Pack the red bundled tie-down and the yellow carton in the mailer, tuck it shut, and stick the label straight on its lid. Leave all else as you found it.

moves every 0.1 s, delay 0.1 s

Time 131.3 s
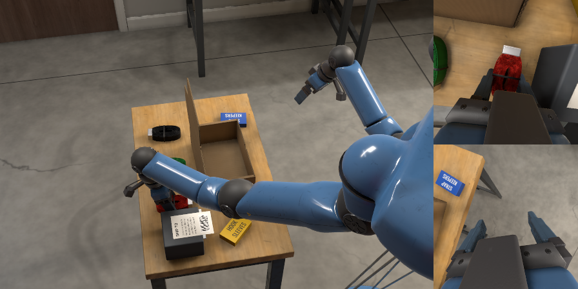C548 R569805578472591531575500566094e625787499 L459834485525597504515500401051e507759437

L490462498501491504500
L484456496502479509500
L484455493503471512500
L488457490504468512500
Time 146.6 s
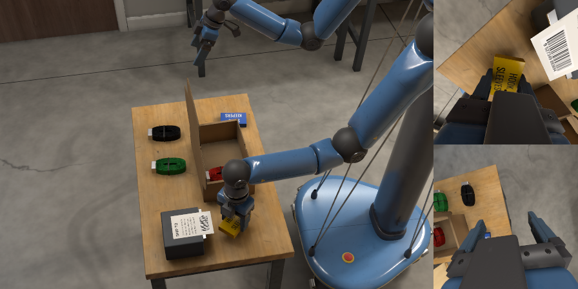C548 R475786606458591495489500599094e571768607 L506824466499600503420497559054e584767487

L495461556512520506500
L492472562506521506500
L488483565500519505500
L485491565496517503500
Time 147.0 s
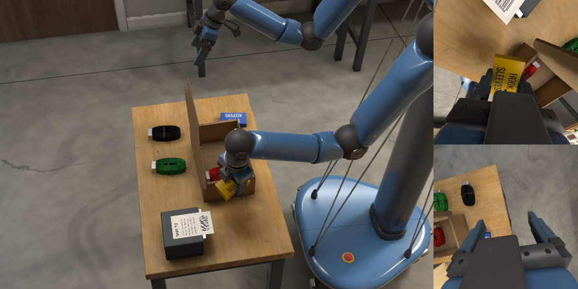C548 R475786606458591495489500599094e571768607 L504807488493598519440480578054e584768491

L482494564493516501500
L483496563491516499500
L485498562490518498500
L488504552491516498500
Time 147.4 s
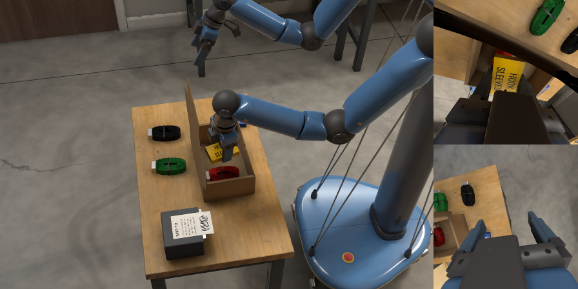C548 R475786606458591495489500599094e571768607 L496804517496599511463489592054e576764503

L493513535493511498500
L498514518496506499500
L500507506
hold
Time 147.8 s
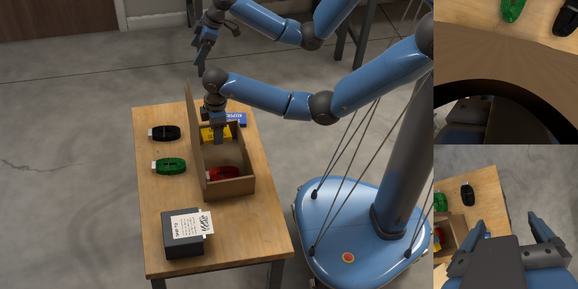C548 R475786607458591495489500599094e571768607 L492808533500600499480501598054e569758513

hold
hold
L500518499
L501537499
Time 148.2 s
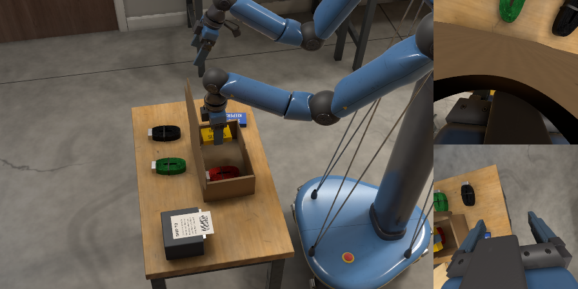C548 R475786606458591495489500599094e571768607 L492809533500600500480500598054e569758513

L502546499
L501546499501501500500
L501537499
L501525499
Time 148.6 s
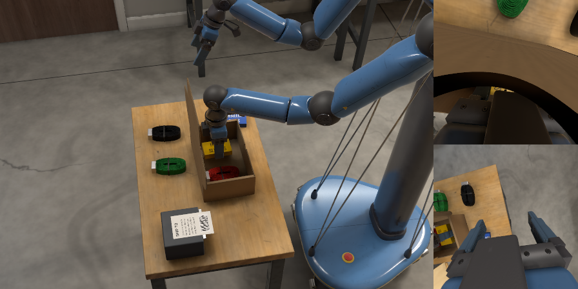C548 R475786606458591495489500599094e571768607 L493827533500600500480500598054e569758513

L500512500
hold
L500500500
L501500500
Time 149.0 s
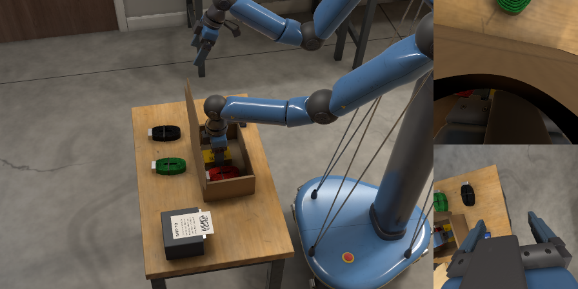C548 R475786606458591495489500599094e571768607 L493834533500600501481499598054e568757513

L501500500500500500514
hold
hold
hold
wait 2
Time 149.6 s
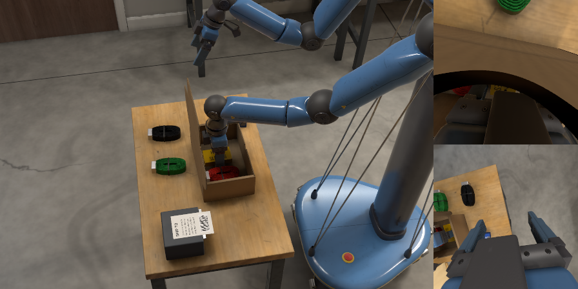C548 R475786606458591495489500599094e571768607 L493834533500600501481500598068e568757513

R500500499500499500500 L500496500
R498500494499493501500 L500480500
R496499489497486501500 L499462499
R495499486496481501500 L498451493504498503500
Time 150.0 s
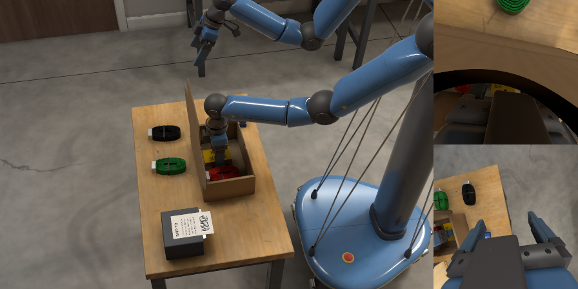C548 R474786605458591493484501599094e571767607 L493831533500600501481499598068e569758513

R495499483495479502500 L498445487508497507500
R495499481496478502500 L501444478510497510500
R496499481496478502500 L503443471512499512500
R496499482496478501500 L507444467511502513500
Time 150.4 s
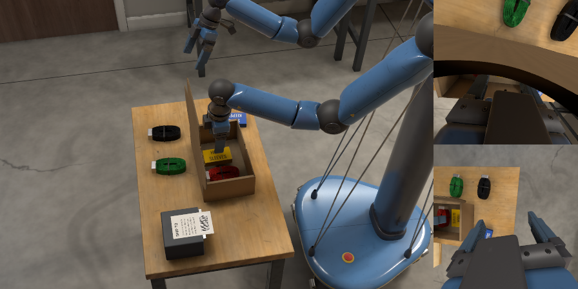C548 R472786598462589474455506589094e568766608 L492808528490599510478488597068e576763507

R496500482496477501500 L509446464509505514500
R496499482495477502500 L509449461506510515500
R497500483495478502500 L505453457503515516500
R497499483495478503500 L496461450499521516500
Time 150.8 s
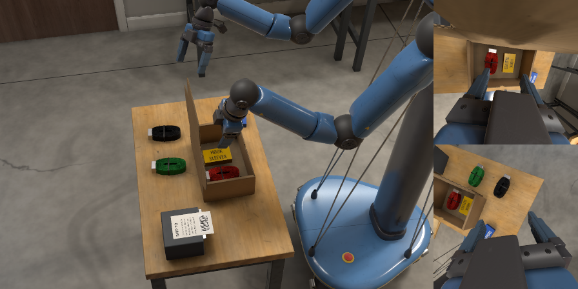C548 R470786590472586457427510567094e562762609 L496784512470592525491471595068e584768498

R496499483495478503500 L486471445495526516500
R496500483495478503500 L478484443493532514500
R496499482495478503500 L474496444493536511500
R496499482495478504500 L477507450495538510500
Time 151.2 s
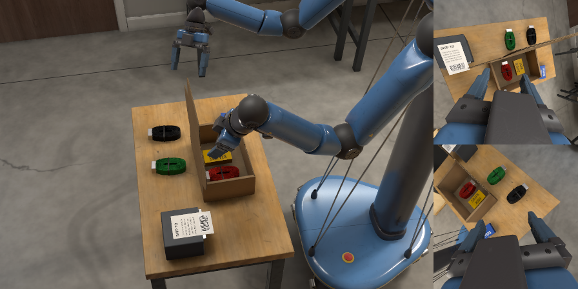C548 R469786583486581443408511538094e555757610 L491771489461586535535479591068e578764486

R496499483495478504500 L483515458498539510500
R498498484494478504500 L492520470502538511500
R498497484494478505500 L500523480505536512500
R499498485494481505500 L507524491508532512500
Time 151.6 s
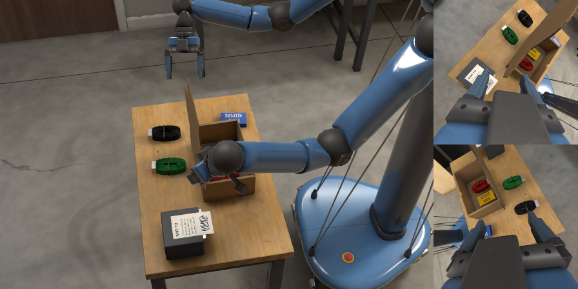C548 R467786575503575434400507504094e545749609 L484776470474581552582490557068e568753472

R499498487495484505500 L511522498510527511500
R500499494497491503500 L508514500507516507500
R500499499
hold
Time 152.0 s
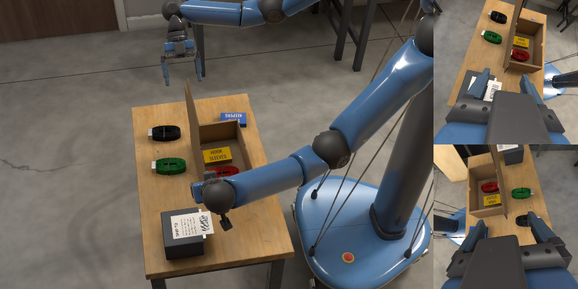C548 R467785569514571431402500480094e539740608 L487786468486570570598499520068e565748466

hold
hold
hold
R500500499
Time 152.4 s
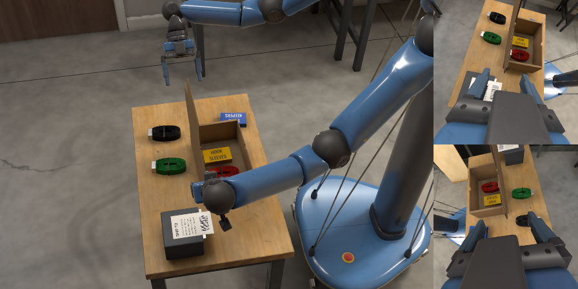C548 R467785570514570430402500480094e539740608 L487785468486570570598500520068e565748466

R500500499 L500501500
L500500500
hold
hold
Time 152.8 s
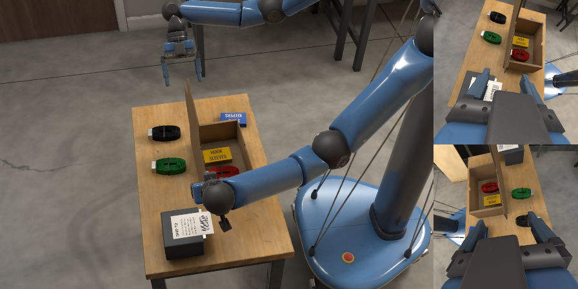C548 R467785569514570430402500480094e539741608 L487786468486570570598499520068e565748466

hold
R502511489501500500460 L498511511500501500460
R504522479501500500460 L496521522500501500460
R505522479500500500460 L496521522500500500460
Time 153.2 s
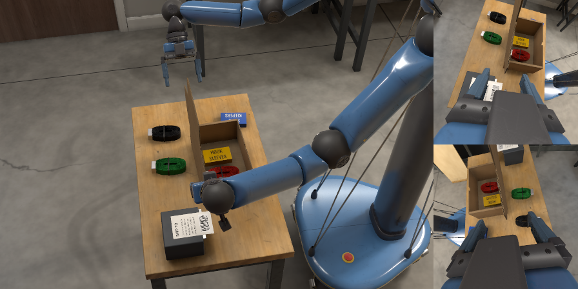C548 R467787568514571431402500480094e539741607 L487787470486570570598500520068e565748467

R503515486 L497515515
R502507493 L499508508500500500460
R501501498500500500460
R500499500500500500462
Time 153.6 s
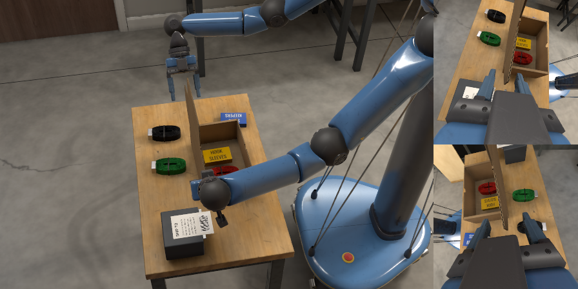C548 R469794561514571431402500480064e540742604 L485795477487570570598499519037e565750470

R500499500
hold
hold
hold
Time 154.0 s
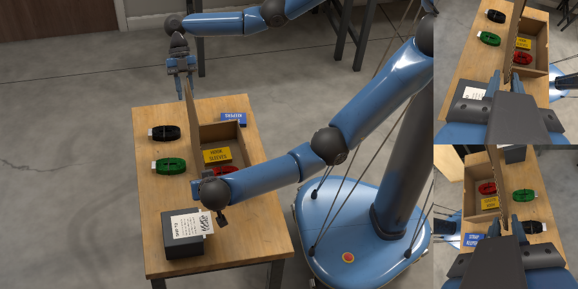C548 R469794561514571431402500480026e540742604 L485795477487570570598499519026e565750470

hold
hold
R501499500 L501499501
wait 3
R500499501500500500474 L500499500500500501474
hold
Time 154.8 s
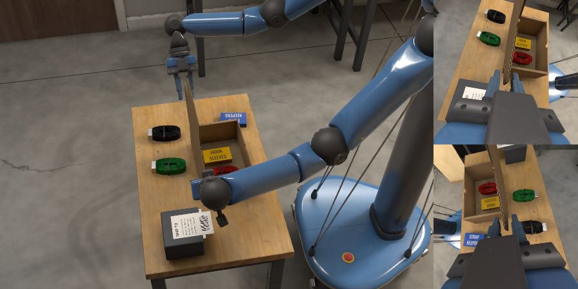C548 R469794561514571431402500480026e540742604 L485794477487570570598500519026e565750471

L500500500500500500500
hold
hold
hold
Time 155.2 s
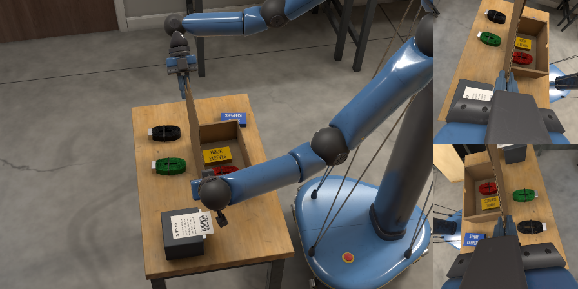C548 R469794561514571431402500480006e540742604 L485794477486570570598500519006e565750471

R503500500500505500500 L503500501500495500500
R507500500500513500500 L507500502500487500500
R511500500500519500500 L511500503500481500500
R514501499500524500500 L514500505500475500500
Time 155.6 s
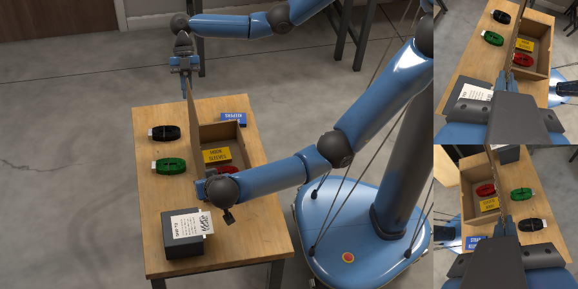C548 R470794561505571430400500493006e545749604 L487794477477570567595500532006e570755472

R517501497500529500500 L515500508500470500500
R518500494500531500500 L514500511500469500500
R517500492500532500500 L512499513500469500500
R515500490500532500500 L510499515500468500500
